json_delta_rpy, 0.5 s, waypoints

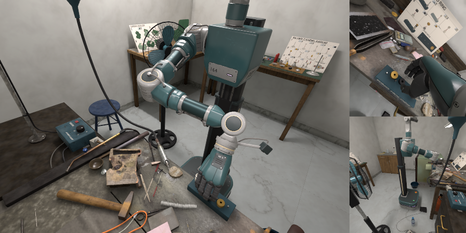R 435 237 869, 0 0 -100, 98 19 0, 29, tips 15 25 124, 21 69 125, 4 69 126, -13 70 122, -27 72 110. Base. Camera 765 335 1371, -62 -53 -58, -68 74 5

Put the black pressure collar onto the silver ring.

{"arm": {"position": {"x": -0.5, "y": -0.8, "z": -27.4}, "rotation": {"roll": 0.0, "pitch": 0.1, "yaw": 0.5}, "thumb": {"thumb_x": 0.1, "thumb_y": -0.2, "thumb_z": 0.0}, "index": {"index_x": 0.0, "index_y": 0.1, "index_z": 0.0}, "ring": {"ring_x": 0.0, "ring_y": 0.4, "ring_z": 0.0}, "little": {"little_x": 0.1, "little_y": -0.5, "little_z": 0.0}}}
